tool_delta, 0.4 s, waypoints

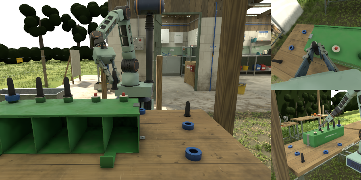R -96 119 781, 37 65 -66, -88 1 -48, 19. Base. Camera 350, 0 21 98, 100 1 0

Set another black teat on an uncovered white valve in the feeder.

R507582493481501515499
